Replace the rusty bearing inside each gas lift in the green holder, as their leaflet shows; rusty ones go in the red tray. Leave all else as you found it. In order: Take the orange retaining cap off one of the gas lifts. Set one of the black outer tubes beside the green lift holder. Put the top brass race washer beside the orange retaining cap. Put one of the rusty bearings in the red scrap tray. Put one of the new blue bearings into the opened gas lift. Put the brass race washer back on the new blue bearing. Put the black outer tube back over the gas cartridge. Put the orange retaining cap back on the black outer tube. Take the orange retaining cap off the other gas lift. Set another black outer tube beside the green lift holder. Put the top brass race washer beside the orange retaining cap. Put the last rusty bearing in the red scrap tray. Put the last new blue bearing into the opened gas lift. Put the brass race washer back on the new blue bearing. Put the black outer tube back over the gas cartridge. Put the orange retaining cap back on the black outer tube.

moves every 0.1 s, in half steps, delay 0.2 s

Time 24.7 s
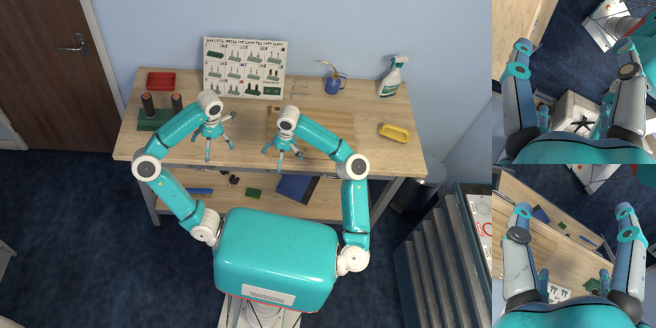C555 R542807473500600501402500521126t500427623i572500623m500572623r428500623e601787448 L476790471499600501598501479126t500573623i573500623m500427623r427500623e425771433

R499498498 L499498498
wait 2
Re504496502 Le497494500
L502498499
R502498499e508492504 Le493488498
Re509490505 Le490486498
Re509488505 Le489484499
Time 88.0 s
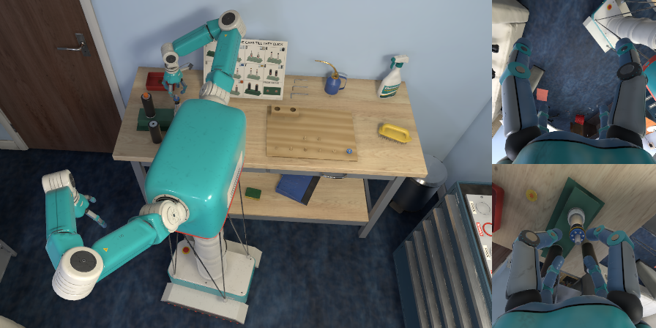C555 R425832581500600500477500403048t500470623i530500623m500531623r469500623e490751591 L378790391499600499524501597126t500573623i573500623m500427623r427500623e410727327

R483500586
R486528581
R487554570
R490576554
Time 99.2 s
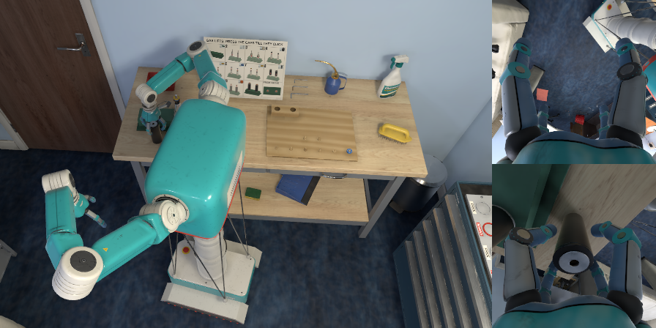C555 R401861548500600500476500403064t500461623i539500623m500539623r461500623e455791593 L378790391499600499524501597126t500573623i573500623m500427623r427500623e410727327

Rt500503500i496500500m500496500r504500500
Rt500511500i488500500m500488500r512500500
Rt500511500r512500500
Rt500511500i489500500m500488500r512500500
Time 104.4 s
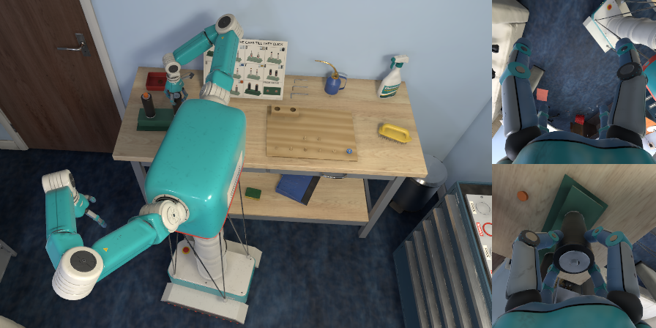C555 R425846578499600500477500403043t500472622i527500622m500528623r471500623e487757593 L378790391499600499524501597126t500573623i573500623m500427623r427500623e410727327

hold
hold
R503500500t500508497i488500496m499486495r515500495
R502498499t500502499i497500499m500497499r504500499
Rt500499500i501500500m500501500r499500500
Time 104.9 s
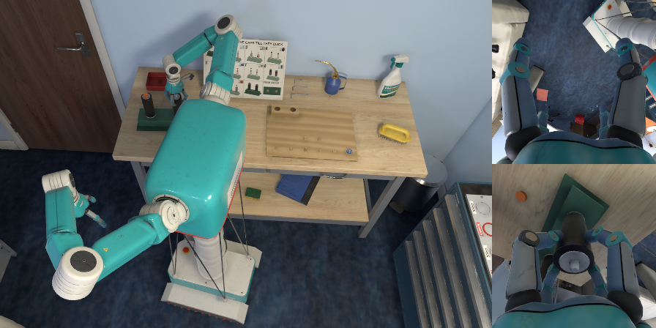C555 R425847578499600500477500403043t500472622i527500622m500528622r471500623e487759594 L378790391499600499524501597126t500573623i573500623m500427623r427500623e410727327

Rt500498500i502500500m500502500r498500500
Rt500497500i503500500m500503500r497500500
Rt500495500i506500500m500506500r495500500
Rt500493501i508500501m500508500r493500500
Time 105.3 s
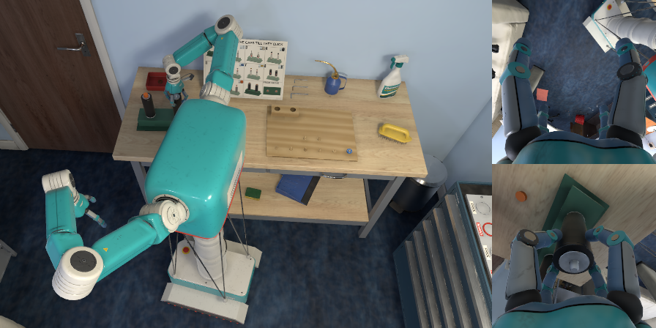C555 R425847578499600500477500403047t500470622i529500622m500530623r469500623e487759594 L378790391499600499524501597126t500573623i573500623m500427623r427500623e410727327

hold
Ri505500501
Rt500498500
R501496502
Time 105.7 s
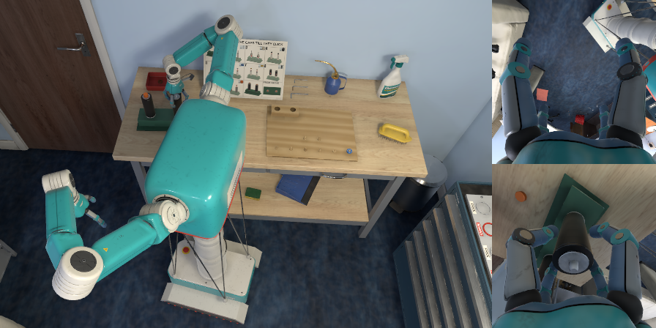C555 R425847578499600500477500403061t500463623i537500623m500538623r462500623e486759594 L378790391499600499524501597126t500573623i573500623m500427623r427500623e410727327

hold
R500488500
R500466500
R500446500
R502438499
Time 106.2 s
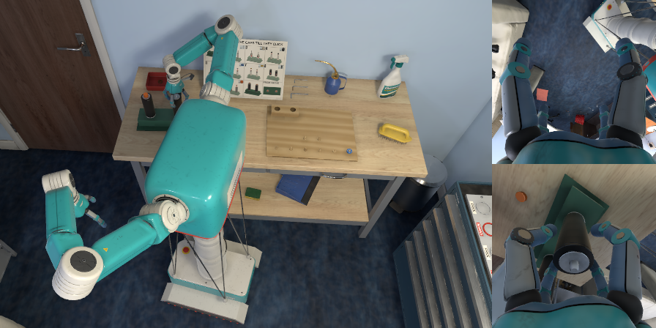C555 R425847578499600500477500403064t500461623i538500623m500539623r461500623e487758594 L378790391499600499524501597126t500573623i573500623m500427623r427500623e410727327

R501442504
R496452524
R491464549
R485476577
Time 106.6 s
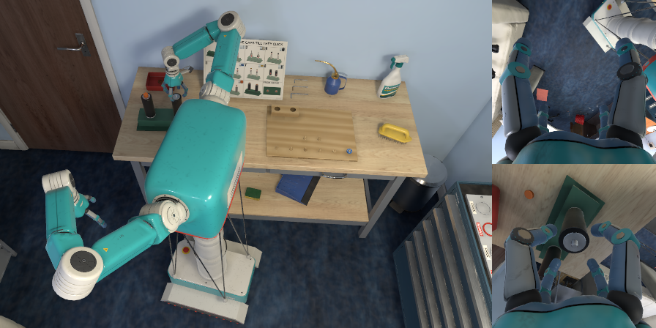C555 R425835579499600500477500403064t500461623i538500623m500539623r461500623e490752591 L378790391499600499524501597126t500573623i573500623m500427623r427500623e410727327

R482492592
R482520589
R486550578
R489574563
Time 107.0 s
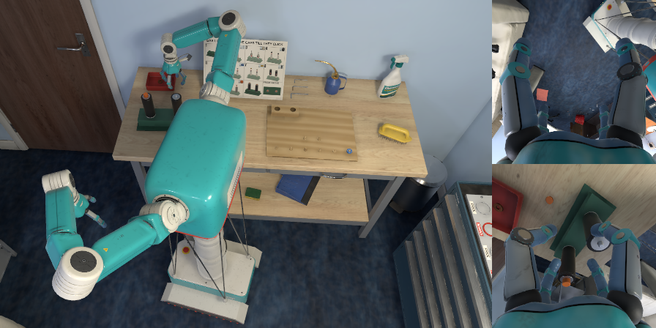C555 R422830594499600500477500403064t500461623i538500623m500539623r461500623e490752591 L378790391499600500524501597126t500573623i573500623m500427623r427500623e410727327

R491590549500502500500e464550516
R494598533
R495600522
R500604513
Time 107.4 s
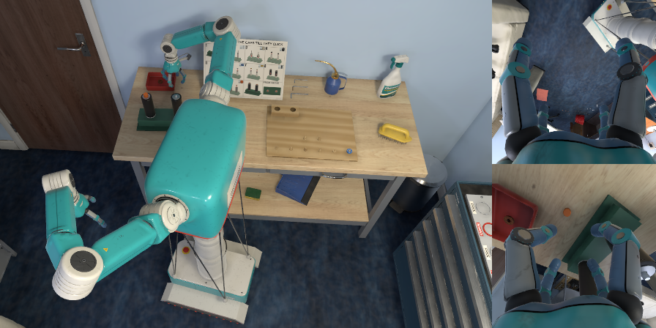C555 R419846608500600499476499403064t500461623i538500623m500539623r461500623e483762595 L378790391499600500524501597126t500573623i573500623m500427623r427500623e410727327

R499596508
R501576504
R501550502
R502522499
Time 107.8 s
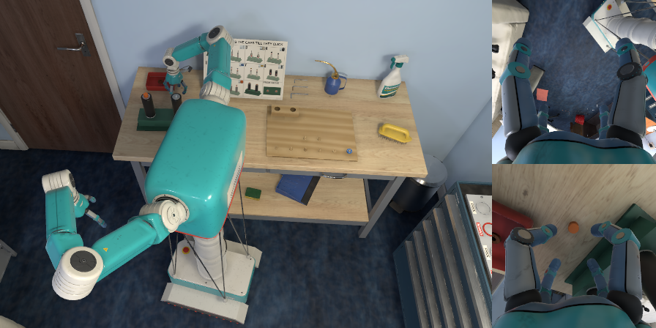C555 R418869612500600499476499403064t500461623i538500623m500539623r461500623e477775597 L378790391499600500524501597126t500573623i573500623m500427623r427500623e410727327

hold
hold
hold
R500510500t500501500i498500500m500499500r502500500
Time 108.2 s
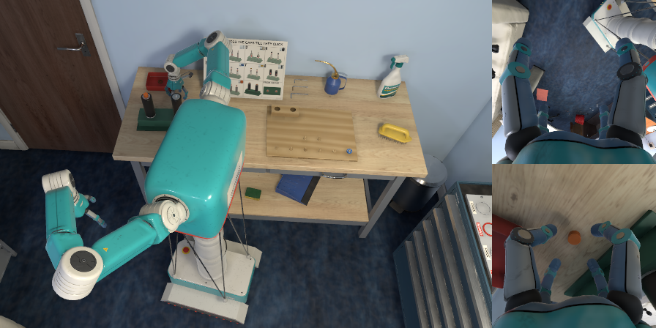C555 R418876612500600500476500403064t500461623i538500623m500539623r461500623e475780597 L378790391499600499524501597126t500573623i573500623m500427623r427500623e410727327

R500524500t500510500i489500500m500490500r510500500
R502530499t500512500i488500500m500488500r512500500
R502526499t500508500i495500499m500492500r508500500
R502514499t500506498i490500497m500491498r510500497
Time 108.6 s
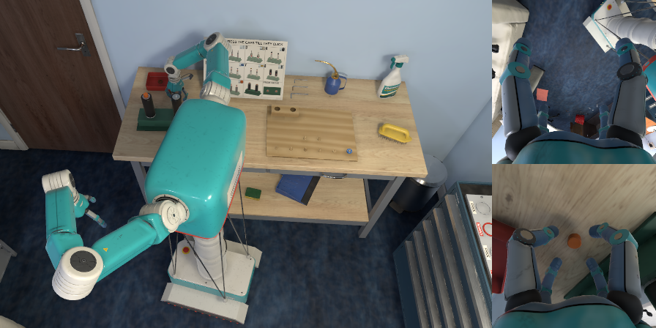C555 R418880612500600500476500403054t500467623i533500624m500534623r466500623e474782596 L378790391499600499524501597126t500573623i573500623m500427623r427500623e410727327

Rt500503500i497500500m500498500r503500500
Rt500505499i492500498m500493498r507500498
Rt500512495i483500493m500483493r517500493
Rt500501500i499500500m500499500r501500500
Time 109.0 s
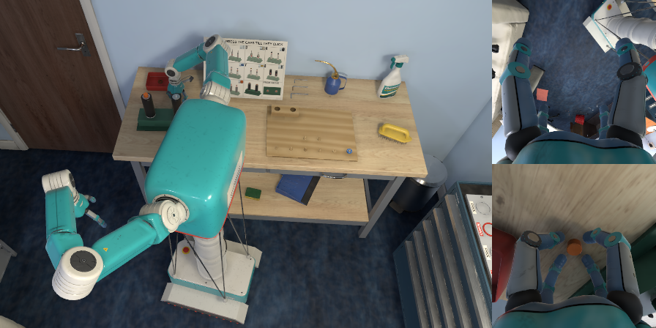C555 R418883612500600500476500403038t500475622i525500622m500526622r475500622e473785596 L378790391499600499524501597126t500573623i573500623m500427623r427500623e410727327

Rt500498502i503500503m500503503r497500503
Rt500504503i508500504m500498504r492500504
Rt500509502m500492502
Rt500511500m500489500
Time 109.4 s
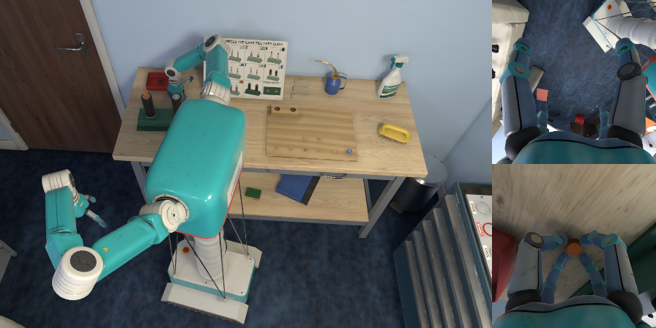C555 R418883612500600500476500403030t500478622i521500622m500522622r479500622e473785596 L378790391499600499524501597126t500573623i573500623m500427623r427500623e410727327

Rt500502498i491500498m500495497r509500498
Rt500505495i484500495m500490493r515500495
Rt500509493i481500492m500485490r519500492
Ri487500494m500487493r513500494
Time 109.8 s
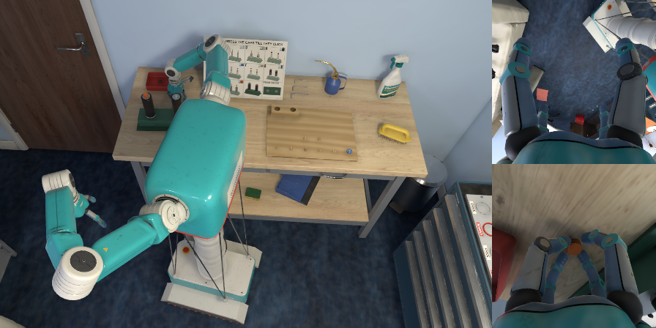C555 R418883612500600500476500403018t500484623i520500622m500516623r480500622e473785596 L378790391499600499524501597126t500573623i573500623m500427623r427500623e410727327

Rt500509496i489500495m500489495r511500495
R500494500
R500474500
R502446499
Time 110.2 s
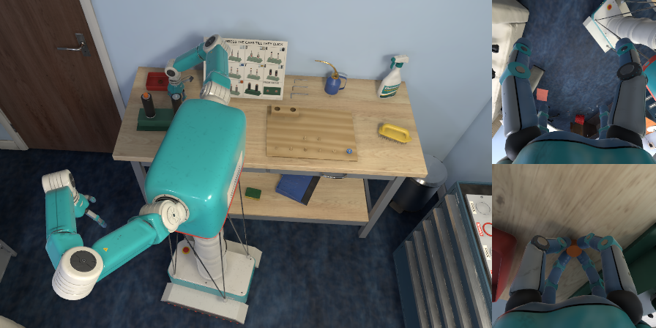C555 R418883612500600500476500403016t500485622i515500621m500514621r485500621e473785596 L378790391499600499524501597126t500573623i573500623m500427623r427500623e410727327

R503418497
R502398493
R503390487502500499500
R503390482
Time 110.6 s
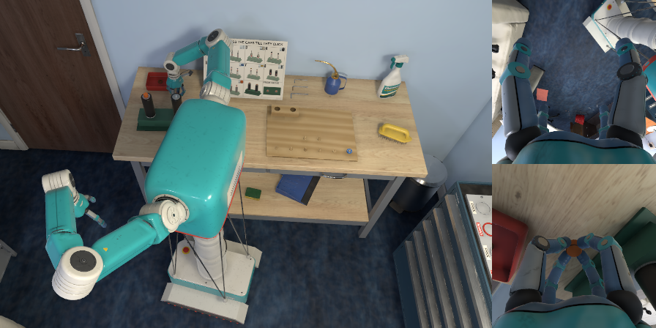C555 R418870612499600500476500403016t500485622i515500621m500514622r485500621e476778597 L378790391499600499524501597126t500573623i573500623m500427623r427500623e410727327

R505392475
R508396465
R509404451
R512414436t500508496i489499494r511499494
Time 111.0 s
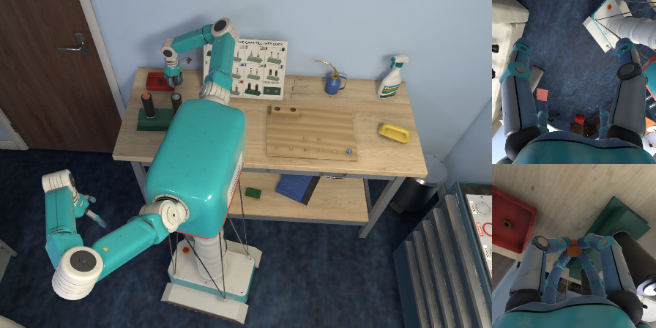C555 R419846607500600501476501403016t500485622i515500621m500514622r485500621e483764595 L378790391499600499524501597126t500573623i573500623m500427623r427500623e410727327

R515432421
R518452411
R517474416i489499494m500489495r511499494
R514494429i489499494r512499494
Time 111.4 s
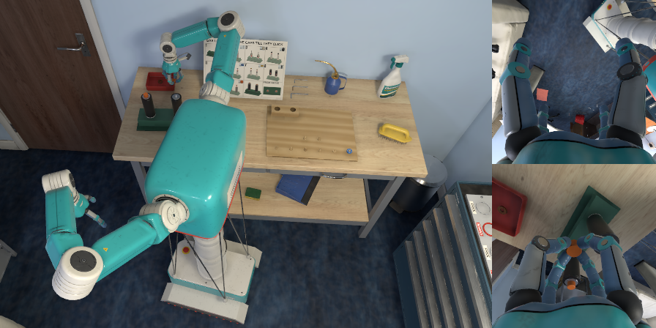C555 R422830592500600501476501403016t500485622i515500621m500514622r485500621e489752592 L378790391499600499524501597126t500573623i573500623m500427623r427500623e410727327

R509502454i489499494r512499494
R505502478i489499494r512499494
Ri489498494m500490495r512498494
Ri489498494r512498494
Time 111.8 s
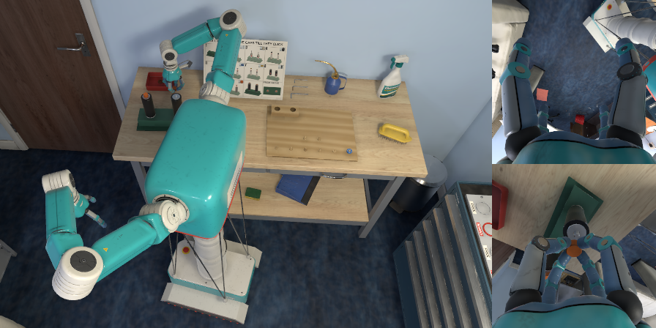C555 R425829579500600501476501403016t500485622i515500621m500514622r485500621e491750590 L378790391499600499524501597126t500573623i573500623m500427623r427500623e410727327

Ri489498494r512498494
Ri489498494r512498494
R502500499i488498494r512498494
R503510500i488498494r512498494
R504520499i488498494r512498494
R503524500i488498494r512498494
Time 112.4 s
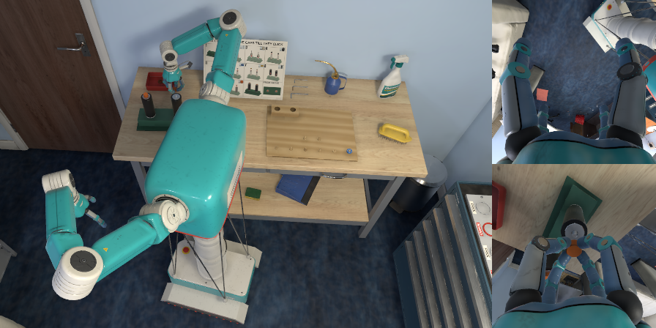C555 R425829578500600500476500403016t500485622i515500621m500514622r485500621e491750590 L378790391499600499524501597126t500573623i573500623m500427623r427500623e410727327

R502524499i488498494r512498494
R502520499i488498494m500490496r512498494
R502512499i488498494r512498494
R501504502i488498493r512498493
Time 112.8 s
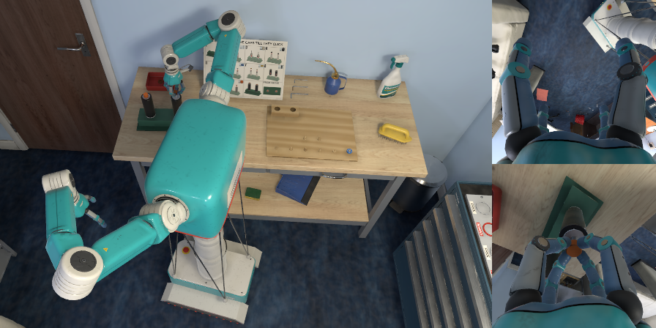C555 R425835578500600500476500403016t500485622i515500621m500514622r485500621e490752591 L378790391499600499524501597126t500573623i573500623m500427623r427500623e410727327

Ri488498493r512498493
Ri488498493r512498493
Rt500507496i488498493r512498493
Ri488498493r512498493
R500502500i488498494r512498494
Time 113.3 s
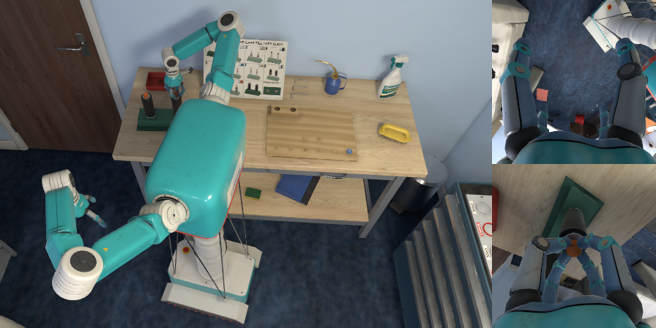C555 R425837578500600500476500403016t500485622i515500621m500515622r485500621e489753592 L378790391499600499524501597126t500573623i573500623m500427623r427500623e410727327

R500508500i488497494r512497494
R502510499i488497494r512497494
R502508499i488497494r513497494
R502504499t500507497i488497494r513497494
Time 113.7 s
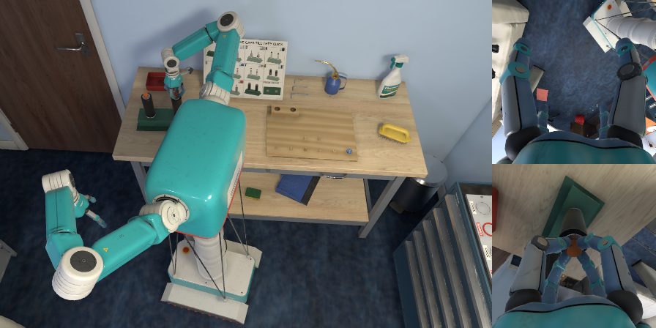C555 R425838578500600500476500403016t500485622i515500621m500515622r485500621e489754592 L378790391499600499524501597126t500573623i573500623m500427623r427500623e410727327

Ri488497494m500491496r512497494
Ri488497493r512497493
Ri488497493r513497493
Ri488497494r512497493
R503498500i488497494r513497493
R503494500i488497494r513497493
R501494502i488497493r513497493
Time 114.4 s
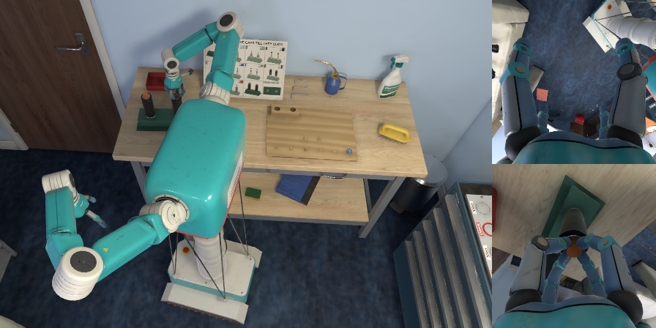C555 R425839578500600501476500403016t500485622i514500621m500514622r485500621e488754592 L378790391499600500524501597126t500573623i573500623m500427623r427500623e410727327

Ri488497493r513497493
Ri488497493r513497493
Ri488497493r513497493
Rt500506497i490498495m500493497r510498495
R502496499t500502499i497499498m500498499r503499498
R502498499t500499500i501500500m500501500r499500500
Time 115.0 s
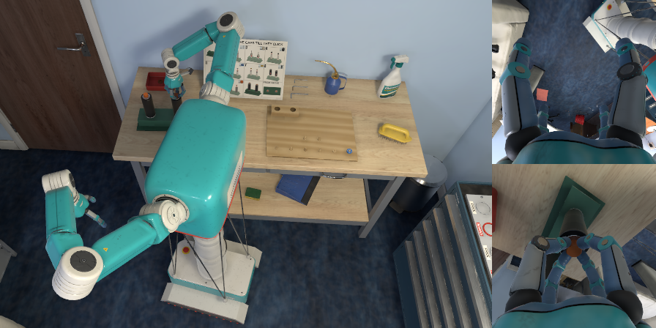C555 R425839578500600500476500403016t500485622i515500621m500515622r485500621e489754592 L378790391499600499524501597126t500573623i573500623m500427623r427500623e410727327

Rt500498500i502500500m500502500r498500500
R502494499t500497500i503500500m500503500r497500500
R500478500t500496500i504500500m500504500r496500500
R496464501t500487500i513500501m500514500r486500501
R479464499t500482501i519500502m500519501r481500502
R455470498t500485501
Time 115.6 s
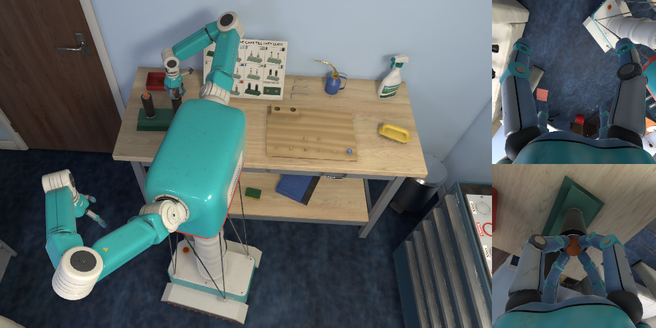C555 R425837578500600500476500403023t500482622i518500621m500518622r482500621e489753592 L378790391499600499524501597126t500573623i573500623m500427623r427500623e410727327

R426478498t500491501e441544520
R402486497m500505500e417560521
R391492496i502500500
R397496497500500500500
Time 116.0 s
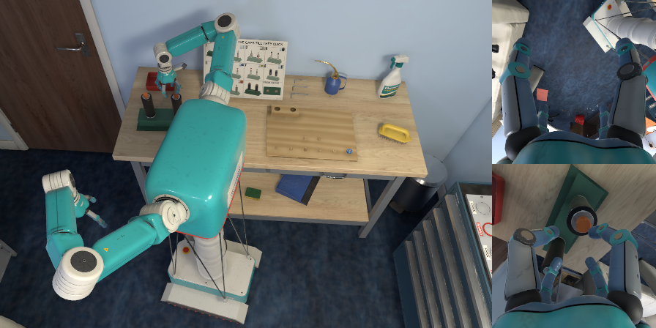C555 R416831578500600500476500403058t500464623i535500623m500535623r464500623e483758594 L378790391499600499524501597126t500573623i573500623m500427623r427500623e410727327

R418498497
R442498498
R472498500
hold
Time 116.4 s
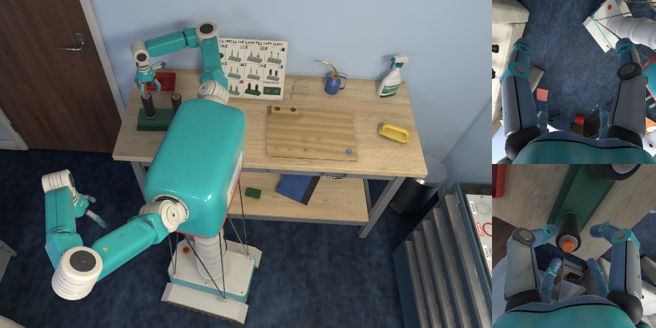C555 R393831578501600500476500403062t500463623i537500623m500538623r463500623e463770596 L378790391499600499524501597126t500573623i573500623m500427623r427500623e410727327

hold
hold
R502496499
hold
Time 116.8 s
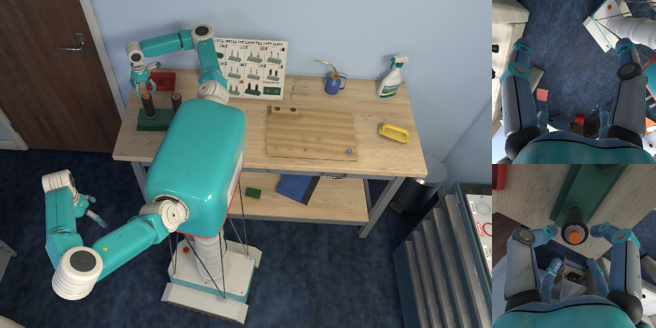C555 R390831578500600500476500403062t500463623i537500623m500538623r463500623e459772595 L378790391499600499524501597126t500573623i573500623m500427623r427500623e410727327

R502504499t500509500i492500500m500492500r508500500
R504520499t500512500i489500500m500488500r511500500
R504530499t500503500i497500500m500497500r503500500
R503530500t500510497i486500496m500486496r515500496
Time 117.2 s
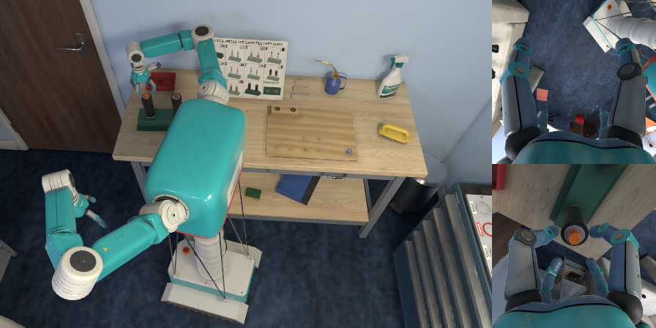C555 R390832578500600500476500403054t500467624i534500623m500534623r466500623e459772595 L378790391499600499524501597126t500573623i573500623m500427623r427500623e410727327

R503520500t500502500i498500500m500497500r502500500
R502508499t500510497i488500497m500487496r512500496
Rt500499501i502500502m500501502r498500502
hold
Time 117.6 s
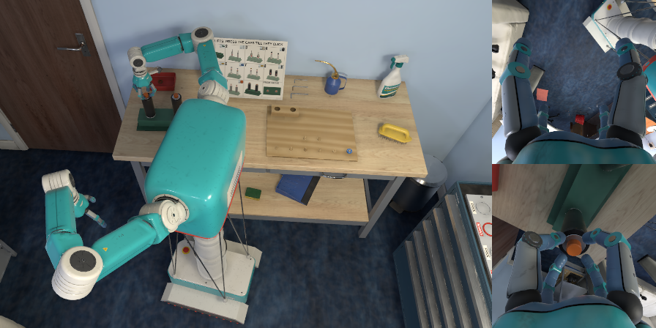C555 R390838578500600500476500403036t500475623i525500622m500525622r476500622e459775595 L378790391499600499524501597126t500573623i573500623m500427623r427500623e410727327

Ri504500502
Rt500507501i493500501m500494501r506500501
Rt500512500i488500500m500488500r512500500
Rt500513500i487500500m500487500r513500500
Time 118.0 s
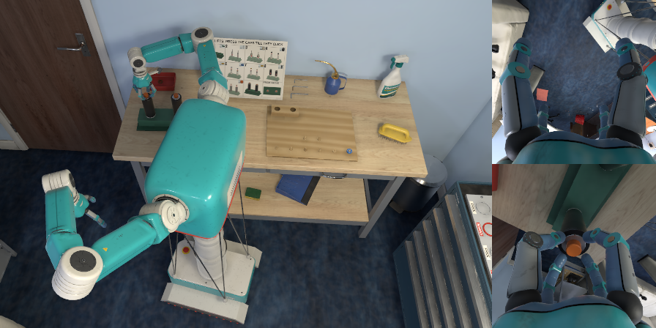C555 R390838577500600500476500403036t500475623i525500623m500525623r475500623e459775595 L378790391499600499524501597126t500573623i573500623m500427623r427500623e410727327

Rt500503499i495500498m500495498r505500498
Rt500505497i492500496m500491495r509500495
Rt500509494i488500493m500486492r514500492
Rt500510494i487500493m500485492r515500492
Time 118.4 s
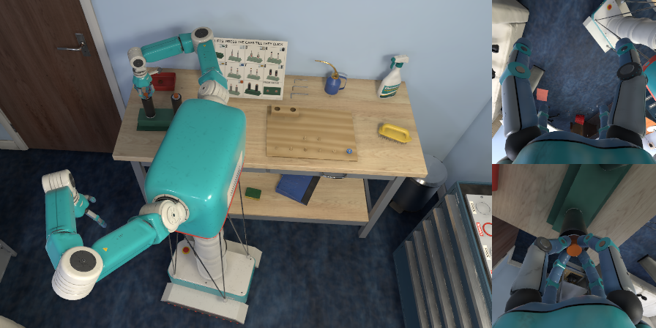C555 R390838578500600500476500403018t500485624i515500623m500516624r484500624e459775595 L378790391499600499524501597126t500573623i573500623m500427623r427500623e410727327

Rt500510495i487500493
R500488500
R500476500
R506462501i487500493m500485492r515500492
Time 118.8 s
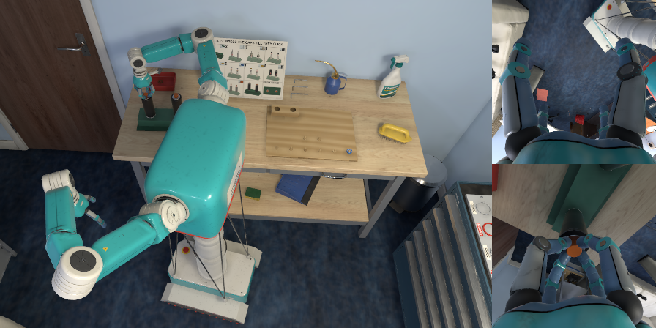C555 R390839578500600500476500403016t500486622i514500622m500515623r485500623e459775595 L378790391499600499524501597126t500573623i573500623m500427623r427500623e410727327

R511456501
R529452504
R554452510t500510495
R577462515
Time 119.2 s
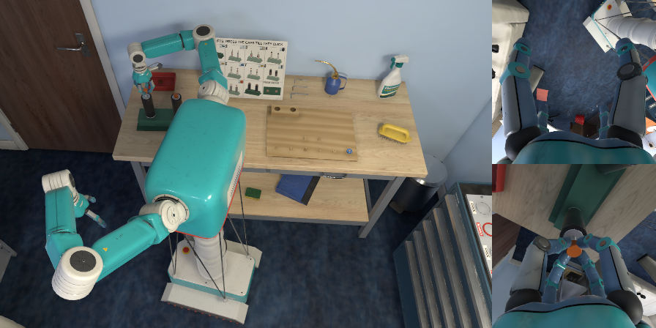C555 R392831578500600500476500403015t500486622i514500622m500515623r485500623e461772595 L378790391499600499524501597126t500573623i573500623m500427623r427500623e410727327

R592474518
R600488519
R602500520
R600512519
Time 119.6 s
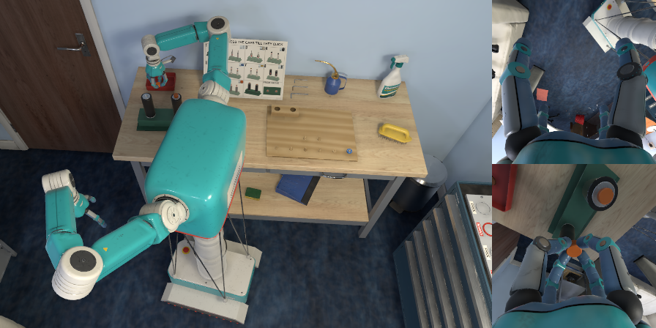C555 R409824581500600501476501403015t500486622i514500622m500515623r485500623e476762595 L378790391499600499524501597126t500573623i573500623m500427623r427500623e410727327

R599520520
R596530520e560446459
R592540518e546460465
R585550516500498500500
